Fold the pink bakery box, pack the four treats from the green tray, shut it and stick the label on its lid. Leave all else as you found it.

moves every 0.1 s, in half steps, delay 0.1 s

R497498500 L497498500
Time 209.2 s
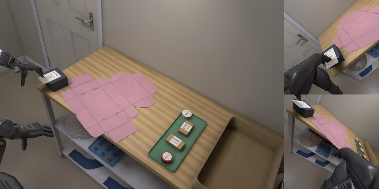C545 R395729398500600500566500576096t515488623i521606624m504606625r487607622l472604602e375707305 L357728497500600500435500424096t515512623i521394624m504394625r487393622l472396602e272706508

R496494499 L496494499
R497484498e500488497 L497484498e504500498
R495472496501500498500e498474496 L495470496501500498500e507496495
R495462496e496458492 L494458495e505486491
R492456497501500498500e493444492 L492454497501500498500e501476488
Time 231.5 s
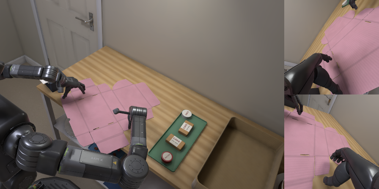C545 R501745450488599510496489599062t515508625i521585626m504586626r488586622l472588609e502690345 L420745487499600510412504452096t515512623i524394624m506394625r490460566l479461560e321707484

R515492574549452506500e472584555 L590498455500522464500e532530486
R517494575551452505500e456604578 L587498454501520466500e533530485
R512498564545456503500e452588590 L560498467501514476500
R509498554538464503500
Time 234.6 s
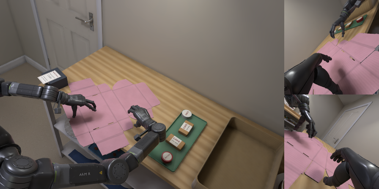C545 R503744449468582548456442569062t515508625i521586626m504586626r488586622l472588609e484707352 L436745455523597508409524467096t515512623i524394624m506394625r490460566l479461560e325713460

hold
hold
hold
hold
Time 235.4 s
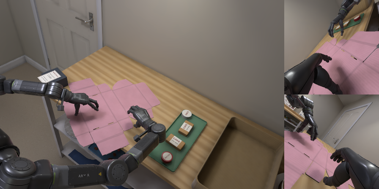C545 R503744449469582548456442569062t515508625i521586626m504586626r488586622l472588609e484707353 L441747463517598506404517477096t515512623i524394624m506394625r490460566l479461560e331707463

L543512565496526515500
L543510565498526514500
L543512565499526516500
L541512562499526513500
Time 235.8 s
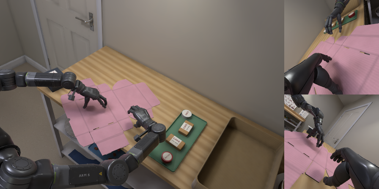C545 R503744449468582548456442569062t515508625i521586626m504586626r488586622l472588609e484707353 L450750476506600501400506494096t515512623i524394624m506394625r490460566l479461560e346700464

L534516552498522511500
L524524537499516508500
L510528517501508504500
L500526507
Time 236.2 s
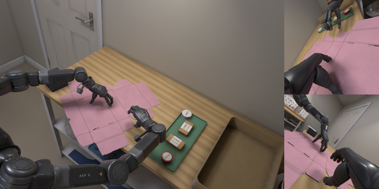C545 R503744449468582548456442569062t515508625i521586626m504586626r488586622l472588609e484707352 L456754484500600499400500506096t515512623i524394624m506394625r490460566l479461560e360698459

L494516502
L494514499
L507512493
L523512484501496504500
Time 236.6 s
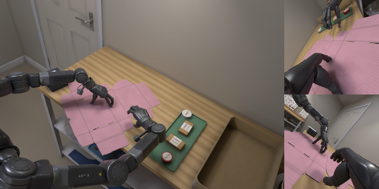C545 R503744449469582548456442569062t515508625i521586626m504586626r488586622l472588609e484707353 L456755483502600500400502506096t515512622i524394624m506396625r490460566l479461560e360699459

L529512475501494504500m500498501
L529512468499490506500m500495501
L513512464499486506500m501494501
L503512459499482506500m502493501e491500504
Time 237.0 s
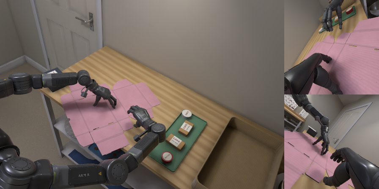C545 R503744449468582548456442569062t515508625i521586626m504586626r488586622l472588609e484707353 L462755479502600500400502499096t515512622i524394624m504396625r490460566l479461560e363699457

L491514460499478506500m503494501
L487512458498478504500
L481512459498478504500
L477510460498478504500m504503501
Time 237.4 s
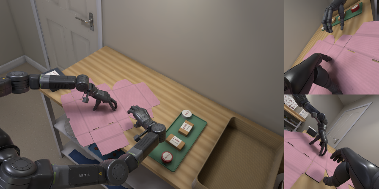C545 R503744449468582548456442569062t515508625i521586626m504586626r488586622l472588609e484707353 L461755472503600501401503485096t513512622i524394624m505386625r490460566l479461560e358699459

L473510462498478504500m503506501
L470510465498478504500t503500500m502509501
L469510466498476504500t504500500m501510501
L466510470498478504500t504502499m500511501
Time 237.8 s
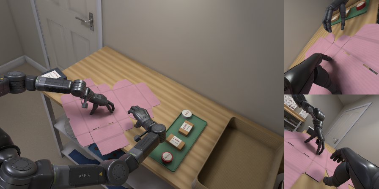C545 R503744449468582548456442569062t515508625i521586626m504586626r488586622l472588609e484707353 L457755466502600501405502470096t514512622i524394624m508387624r490460566l479461560e354701461

L475510478498486504500t503504499m500511502
L482504488498494501500t502504499m499512502
L481482494501498494500m499512502
L470458492505498487500m499512502e457492518
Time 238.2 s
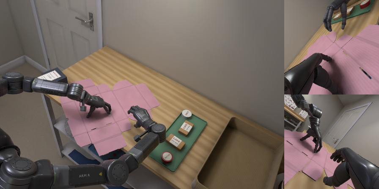C545 R503744449468582548456442569062t515508625i521586626m504586626r488586622l472588609e484707353 L454755464503600501407503464096t516516621i524394624m508396625r490460566l479461560e350703461

L444448483508498480500t499498501m499503501
L417458473509500479500t499496502m499495500
L401472467508500480500m499494499
L406476471508500480500t499498501m500495499
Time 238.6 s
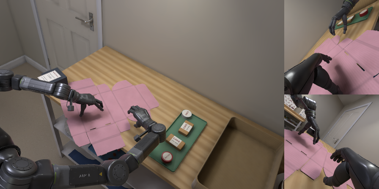C545 R503744449468582548456442569062t515508625i521586626m504586626r488586622l472588609e484707352 L441747460517598507408518464096t516513623i524394624m506396626r490460566l479461560e332704465

L437484481
L474494491501500494500m500499500
hold
hold
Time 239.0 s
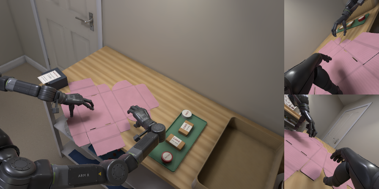C545 R503744449468582548456442569062t515508625i521586626m504586626r488586622l472588609e484707353 L433745457523597509410525464096t515512623i524394624m506394625r490460566l479461560e323705464

L499498498
hold
hold
L496498498
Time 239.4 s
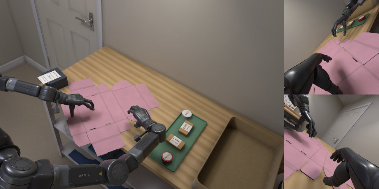C545 R503744449468582548456442569062t515508625i521586626m504586626r488586622l472588609e484707353 L433745457523597509410524465096t515512623i524394624m506394625r490460566l479461560e323705464

L496498498
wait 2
R474496474 L495494538502504510500
R450496450 L491490577504506519500
R430496429 L490484610506508525500
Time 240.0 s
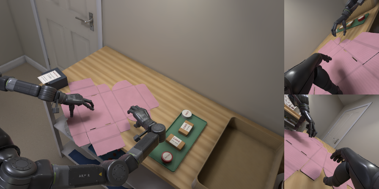C545 R500744447469582548456442569062t515508625i521586626m504586626r488586622l472588609e485711344 L433745462519598509408521466096t515512623i524394624m506394625r490460566l479461560e324701466

R424494427500498500500 L490484615507510527500
R419494423e502510388 L490484625508510529500e534436520
R419496423e500498392 L490484625506510530500
R419496423e497492399 L489484623506508530500
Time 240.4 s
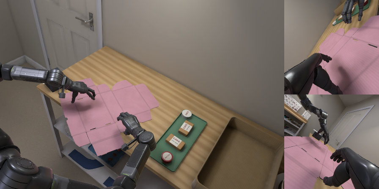C545 R486743432469582548455443569062t515508625i521586626m504586626r488586622l472588609e485714321 L430742485501599513404504472096t515512623i524394624m506394625r490460566l479461560e329689470

R419496423501498502500e494488404 L489486623507510531500
R421494423e493480410 L489490620508508529500
R420494422500496500500 L491498616507508524500
R423494425 L493512605506506515500
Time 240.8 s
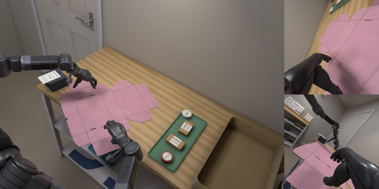C545 R471743417469582548455443568062t515508625i521586626m504586626r488586622l472588609e484710302 L428740509482597517403486478096t515512623i524394624m506394625r490460566l479461560e343683470

R427496431 L497524590503504508500
R436500440 L499532574
R448510458 L498536553
R461520476 L498538536503500500500
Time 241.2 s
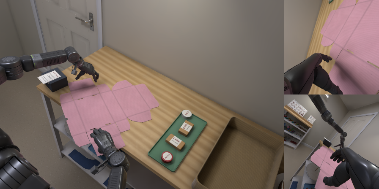C545 R457743404468582547454443568062t515508625i521586626m504586626r488586622l472588609e481705290 L428744526477596519404481480096t515512623i524394624m506394625r490460566l479461560e359684464

R468530489e493510493 L498540521
R472538495e491518501 L496538508e559506466
R477536499 L496530501
R486522500 L496514498
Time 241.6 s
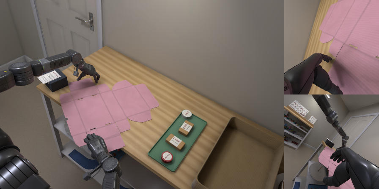C545 R452749402468582547454443568062t515508625i521586626m504586626r488586622l472588609e479707290 L428752529477595519404481480096t515512623i524394624m506394625r490460566l479461560e370685458

R493508500 L499504496e489508505
L504502485
L510502473
L512502465
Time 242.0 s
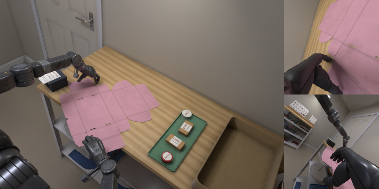C545 R450751403468582547454443568062t515508625i521586626m504586626r488586622l472588609e479708290 L429753528478595520404482480096t515512623i523395624m506394625r490460566l479461560e364687461

L514502461i502499500
L514502461
L514502461
L512502462i503499500
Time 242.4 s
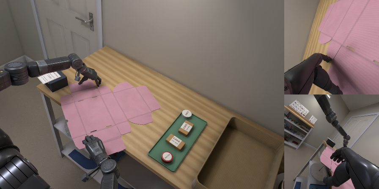C545 R451751403468582547454443568062t515508625i521586626m504586626r488586622l472588609e479708290 L433753521478595520404482480096t515512623i523395624m506394625r490460566l479461560e359689463

L510502466
L505502479
L500502490
hold
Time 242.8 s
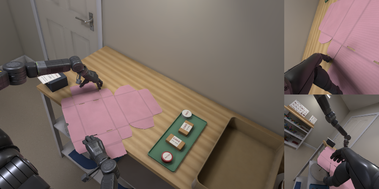C545 R451751402468582547454443568062t515508625i521586626m504586626r488586622l472588609e479708290 L435753517478595520404482480096t515512623i524394624m506394625r490460566l479461560e357689464

hold
R500498500 L486502488
R506498498 L475500481
R519498496 L462500473500494503500
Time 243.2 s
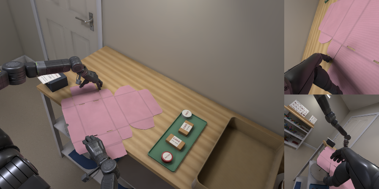C545 R451751402468582547454443568062t515508625i521586626m504586626r488586622l472588609e479708290 L433753515478595520404482480096t515512623i524392624m506394625r490460566l479461560e354689465

R530498494 L453500467500488503500i502502501e436492521
R542496490 L450500460498480501500i501503501
R550498491 L451500459500478500500
R559498493 L455502453500476500500i500503501
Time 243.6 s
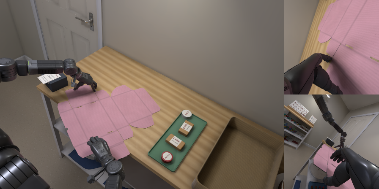C545 R459751401468582547454443568062t515508625i521586626m504586626r488586622l472588609e479708289 L425753508476595518407482469096t515512623i525395624m506394625r490460566l479461560e341688469

R561498496 L457500452498474501500
R563498499 L460500450498474501500
R558498503 L461500452498474501500i500499500
R552498505e511502519 L466500455500476503500
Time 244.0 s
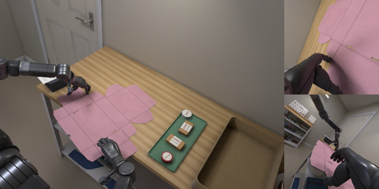C545 R471751400468582547454443568062t516508625i521586626m504586626r488586622l472588609e479709292 L417753499473595513413482454096t515512623i524396625m506394625r490460566l479461560e332688470

R546498507e509502520 L470500458500478503500e482496503
R540498508e508504521 L475500461498482501500i500501500
R536498509e505506521 L477500465498486501500i500502501
R527498508 L482500471498488501500
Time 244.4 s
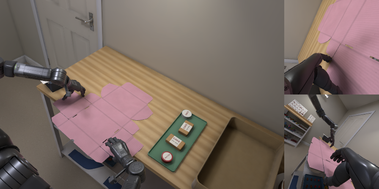C545 R480751402467582547454443568062t516508625i521586626m504586626r488586622l472588609e481709296 L412753491472595510420482443096t515512623i524393624m506394625r490460566l479461560e328688470

R522498507 L484500474498490501500i500502501
R515498504 L488500479498492501500i500503501
R511498505 L488500484498494501500i500503501
Li500503501
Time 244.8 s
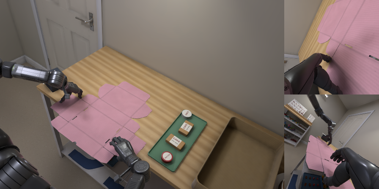C545 R484751403468582547454443568062t516508625i521586626m504586626r488586622l472588609e482710298 L410753487471595507424482438096t515512623i523393624m506394625r490460566l479461560e327689470

R498494501 L497494495500500500500i501504501
R492472496 L508468497501504494500
R490450500 L517444490500510486500i501503501
R504450537 L537446459500518473500i500499500
